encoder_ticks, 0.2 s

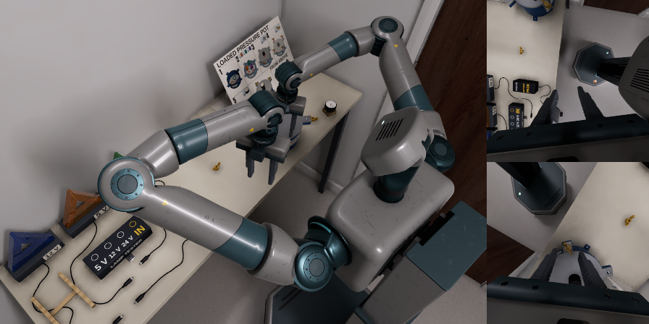R joints 107 35 -104 116 -79 80 -46, 526 -134 157, 0 0 -100, 82 57 0, 54. L joints 128 37 -87 136 -51 87 35, 338 136 328, 0 0 -100, -89 -46 0, 50. Torso joints 700. Base. Camera -99 546 1189, 47 -37 -80, -63 -78 -1
3268,2441,866,3372,1146,2960,1526,54,3499,2474,1062,3591,1470,3035,2447,50,700,0,0,2048

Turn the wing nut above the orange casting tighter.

3254,2439,860,3377,1130,2949,1534,54,3500,2474,1062,3592,1470,3035,2447,50,700,0,0,2048
